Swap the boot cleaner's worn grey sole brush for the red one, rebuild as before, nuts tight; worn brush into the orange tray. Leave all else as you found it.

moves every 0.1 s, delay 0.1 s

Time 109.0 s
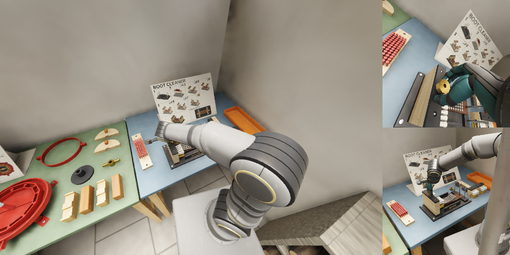C547 R474629346500600498493502600037t512514605i520564605m505564605e529547273

R500499501502579499500t500505500i500495500m500495500
R500499499501572499500t500505500i500495500m500495500e450517528
R499499498501551499500t501500500i500495500m500495500
R500500499t501502500i500499500m500499500
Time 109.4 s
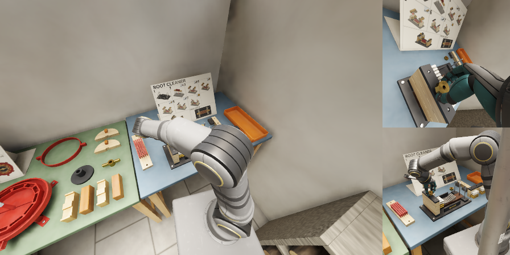C547 R474629347499600500574500568026t511519605i520558606m505557605e514550280

Rt502510498i499496499m500497499
Rt503518495i499493498m500494497
Rt503521494i499490497m500491496
Ri499489497
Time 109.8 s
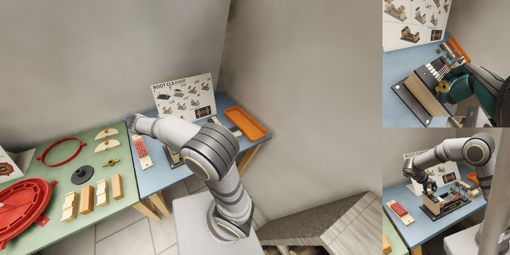C547 R474629346500600501584500555024t512521605i520558606m505557605e509552283

R501499501500494500500t503520494i498488497m500490497
R501499501500475500500
R501499501500454500500i498489497
R500499501500438501500
